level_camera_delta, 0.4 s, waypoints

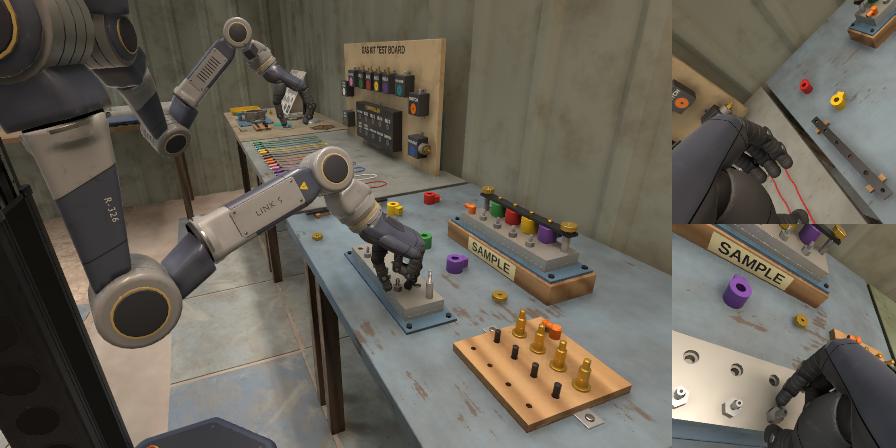R 87 380 588, -1 100 0, 100 1 0, 10, tips 13 29 124, 15 63 125, 6 45 63, -10 43 56, -22 41 51. L -116 174 1055, 0 100 0, -99 0 -15, 39, tips 15 -20 124, 21 -75 125, 4 -74 125, -12 -75 122, -27 -77 109. Base. Camera 425, -2 41 91, 100 5 0

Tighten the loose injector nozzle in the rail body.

R501500501500411499501t501500500i500501500m500500505r500497504l501498503 L500500500500500500500t500500500i500500500m500500500l500500500 B500500500
